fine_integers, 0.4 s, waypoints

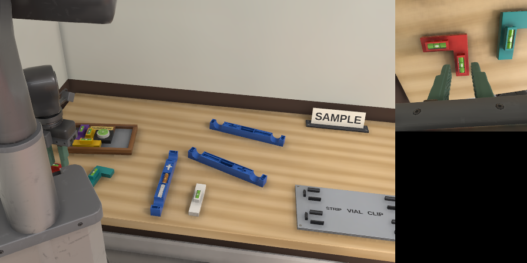R 379 -100 65, 0 -1 -100, -68 -74 0, 28. Camera -533 10 760, 71 -40 -57, -48 -88 2
37851,-9986,6484,29219,-11414,74,2795

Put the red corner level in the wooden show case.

37315,-9441,5802,29194,-11541,-22,2795
